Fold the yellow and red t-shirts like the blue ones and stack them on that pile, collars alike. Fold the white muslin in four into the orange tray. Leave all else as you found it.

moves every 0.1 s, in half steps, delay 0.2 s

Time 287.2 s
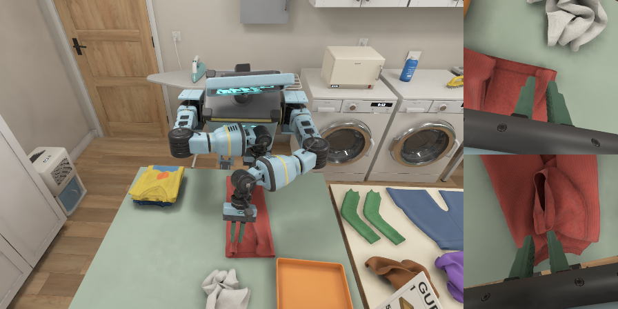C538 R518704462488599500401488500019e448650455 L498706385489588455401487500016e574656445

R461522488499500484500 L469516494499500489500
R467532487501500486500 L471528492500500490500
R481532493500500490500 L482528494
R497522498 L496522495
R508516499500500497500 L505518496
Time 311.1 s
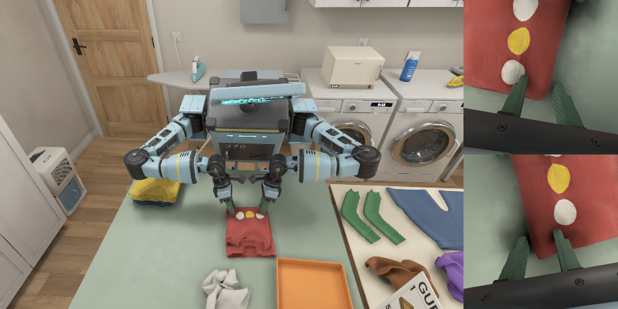C538 R496718429526594478499477403036e406670448 L527718428474594478501523597036e618659434

R501502496494500501490 L500502497494500501490
R499502494492500501500 L501502496493500499500
R501502496493500499492 L501502496493500499492
R499502494493500499500 L499500494492500501500
R499502494493500499495e500494500 L499502494494500501495
R499502494492500501500 L499502494494500501500e496494499
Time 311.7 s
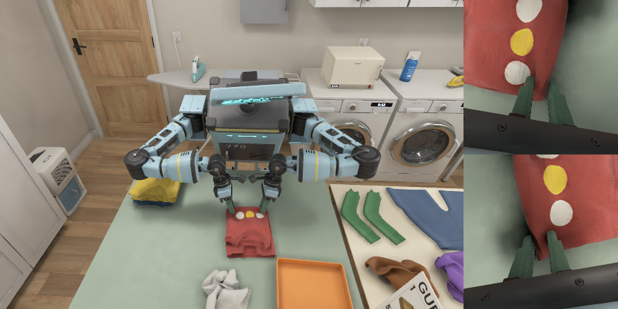C538 R497718428526593473499472404019e406670448 L527718428474593474501528596019e618659434

R499502494493500502495 L501502496493500499494
R499502494494500501500 L501502493493500499500
R499504494493500499494 L502506494493498499496
R499504494493500499495 L502506494493498499500
R499506494494500501500 L502506494493500499500
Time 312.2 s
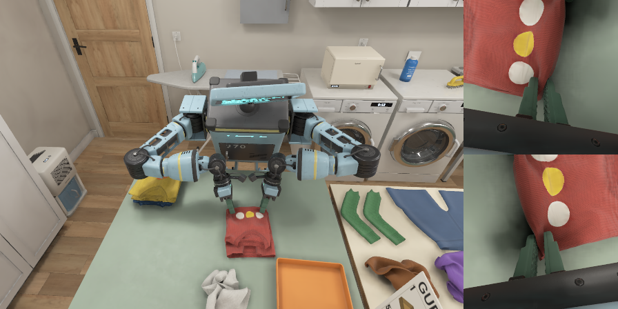C538 R497718427526591467499466406011e406670448 L526717427474591468501534594010e617658433

R501506493494502501500 L502506491493500499500
R501508493494502501500 L502506491494500498500
R499508494
R498508496499500502500
L501506496500500500500
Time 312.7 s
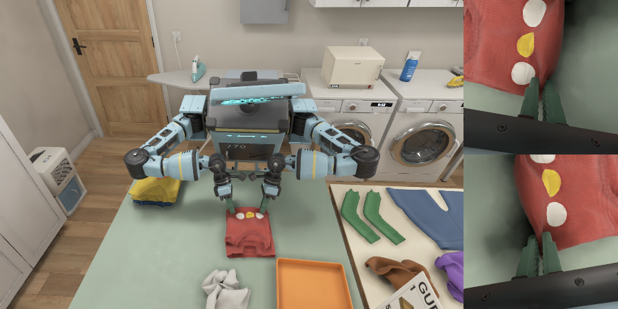C538 R497717426526588461499460408007e406670448 L526717426474588461501540592007e617658433

R499506494
hold
hold
hold
R499504494 L501504496
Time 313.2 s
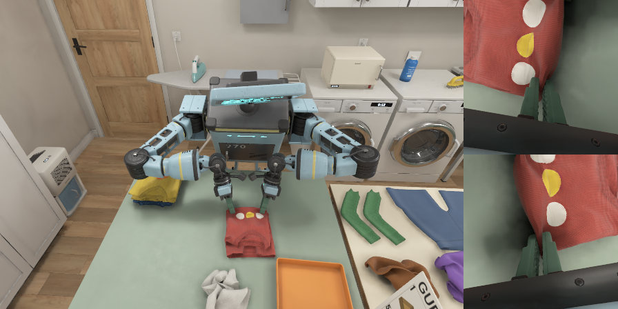C538 R497717426526588460499459409007e406670448 L526717426473588461501541591007e617658433

R498490493503500500500 L502488494503498500500
R499474492 L502472491504498498500
R500462490504500501500 L500462490504500498500
R499456492506500499500 L499458492506500499500
R499450484506502499500 L499450484504500501500
R498446476504502501500 L500444474504500501500
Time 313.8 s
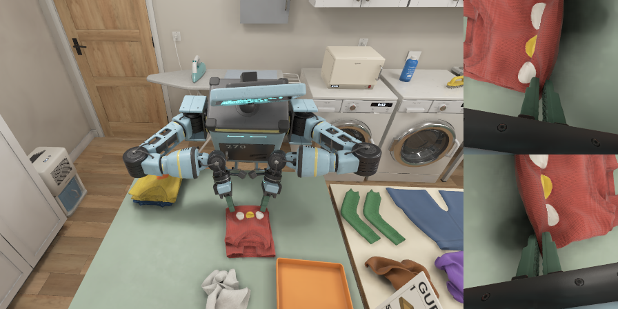C538 R496711424526589463500462408007e406667447 L526711424474589463501538592007e617655433

R500442474507500501500e506482495 L499442472506500499500e505464509
R501442473506500499500e507462498 L499442472506500499500e501464508
R498444473506502499500 L499442472506502499500
R499442472506502499500 L499442472506502499500
R498440466507500501500 L500440464507500501500
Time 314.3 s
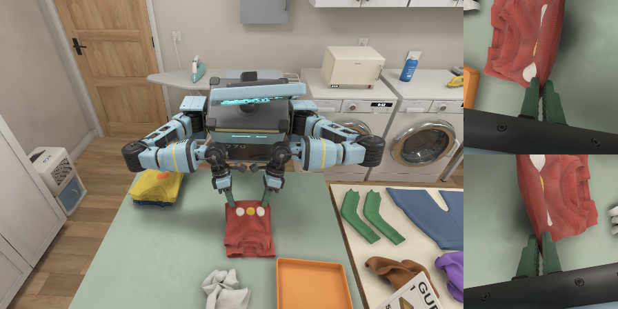C538 R496696418526591468499467406007e407659447 L526696418474591468501533594007e618647435

R496438456504502501500 L499440456507500501500
R497440452506502499500 L498440450506502499500
R498440453506502499500 L497440452506502499500
R497438455506502499500 L498438453506502499500e481476498
R497440455504502501500 L498438453e477474497
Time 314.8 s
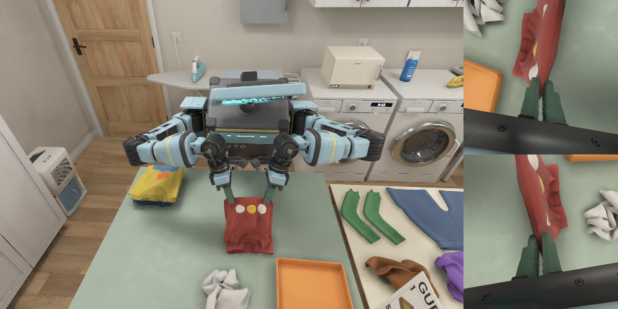C538 R496680408525593473497473404007e411651445 L526680407474593475503527596007e617641436

R495446454504502501500 L498446450503500500500e475478496
R495452451503504500500 L498452448503502500500
R495456451503504500500 L498456448503502500500
R497456452503504500500 L496454449503502500500
R495454451502504501500 L498452448503502500500
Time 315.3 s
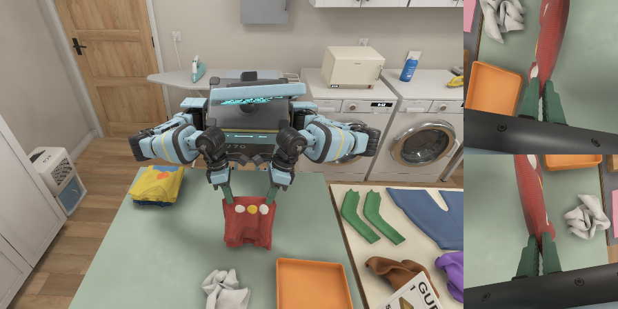C538 R495665395525594477495477403007e418644442 L526665394473594479505523597007e610635434

R495458454502504501500 L497456452503504500500
R498474470 L499474469
hold
hold
hold
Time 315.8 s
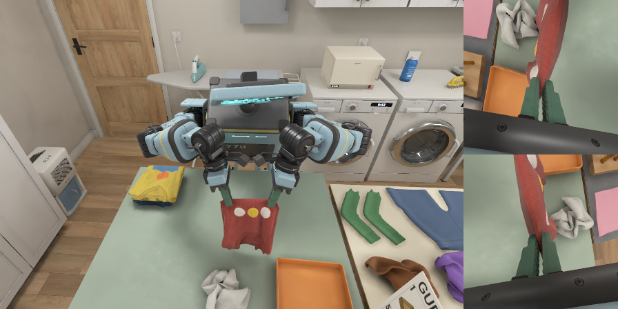C538 R495656385524594478493479402007e428638440 L525655383473595482507520598007e600632432

R500500500 L500500500
hold
hold
hold
hold
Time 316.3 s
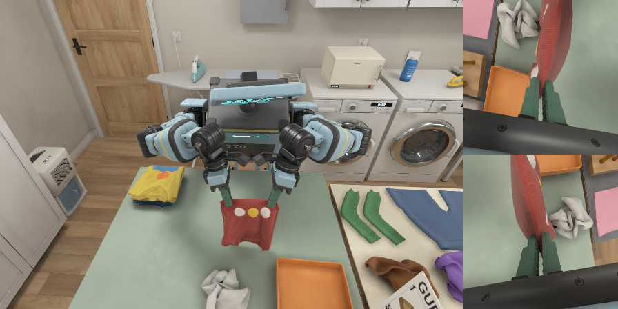C538 R495656385524594478493479403007e428638440 L525655383473594482507521598007e600632432

hold
hold
hold
hold
hold
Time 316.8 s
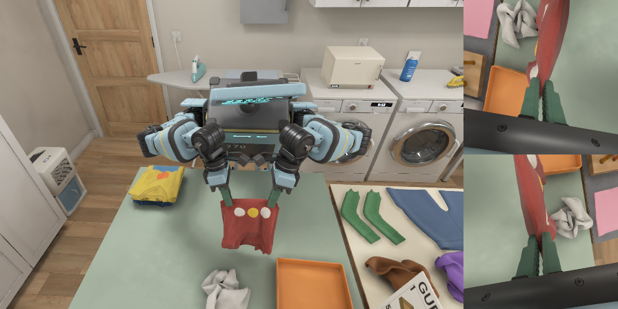C538 R495656385524594478493479403007e428638440 L525655383473594482507521598007e600632432

hold
hold
hold
hold
hold
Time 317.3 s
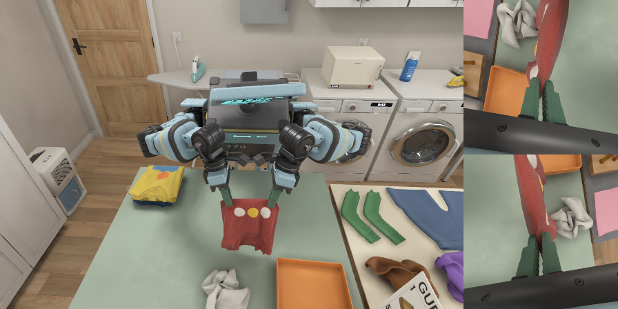C538 R495656385524594478493479403007e428638440 L525655383473594482507521598007e600632432

hold
hold
hold
hold
B498497500
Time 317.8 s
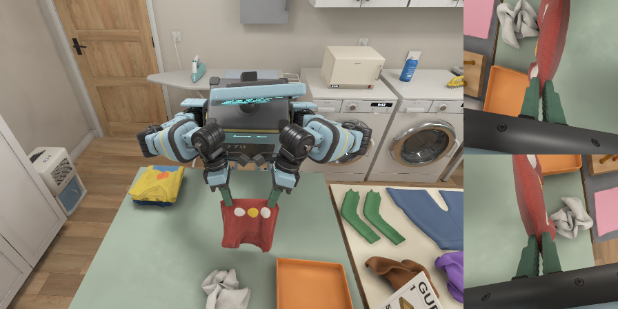C538 R495656385524594478493479403007e428638440 L525655383473594482507521598007e600632432

B497494500
B495490500
B494487500
B492484500
B491481501
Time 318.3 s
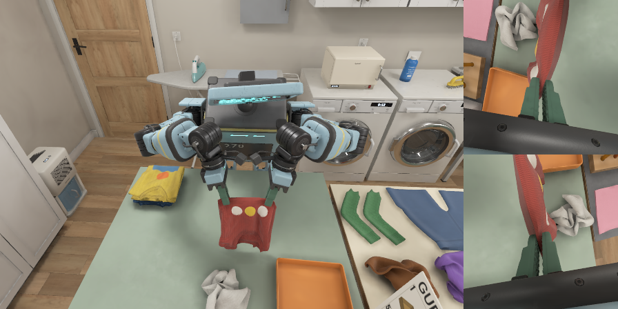C538 R492656387524594478493479403007e425638442 L522656385473594482507521598007e598632434

B490478501
B489475501
B487473500
B486470500
B485468500
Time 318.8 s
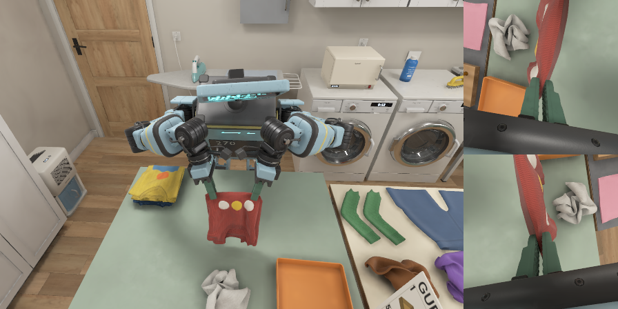C538 R481656393524594478493479403007e415638447 L511656391473594482507521598007e588632440

B484466501
B483465501
B482463501
B482462501
B482461501
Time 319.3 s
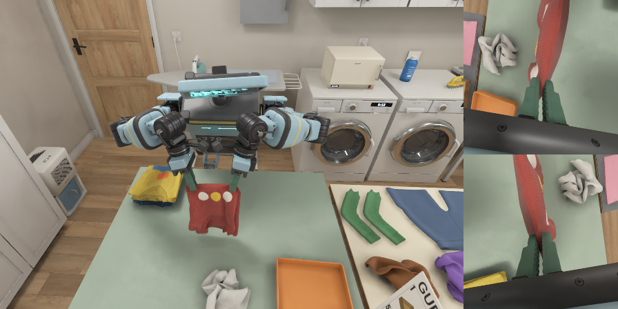C538 R464656403524594478494479403007e399638457 L494656401473594482507521598007e571632449

B482461500
B481460500
B481460501
B481461501
B482462501
